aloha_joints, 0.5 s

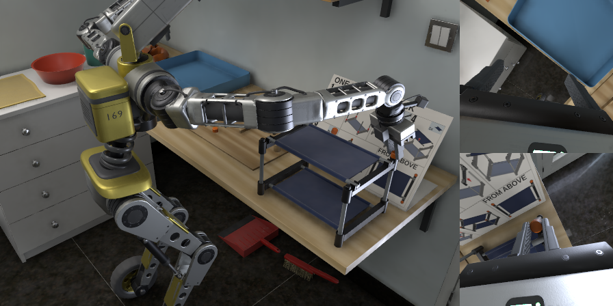R joints 116 63 -121 56 -75 70 -5, 542 -556 212, 35 -4 -94, -10 -100 0, 21. L joints 140 95 -113 94 74 -106 27, 343 593 261, 19 23 -96, 55 -83 -9, 110. Torso joints 348. Base. Camera -345 -1169 859, 43 72 -55, 85 -52 -1
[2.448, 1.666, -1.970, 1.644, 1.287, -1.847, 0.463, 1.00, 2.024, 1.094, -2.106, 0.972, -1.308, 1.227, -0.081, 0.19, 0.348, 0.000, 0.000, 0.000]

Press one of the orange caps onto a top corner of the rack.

[2.449, 1.665, -1.969, 1.643, 1.287, -1.849, 0.463, 1.00, 2.044, 1.092, -2.099, 0.970, -1.313, 1.259, -0.078, 0.31, 0.348, 0.000, 0.000, 0.000]
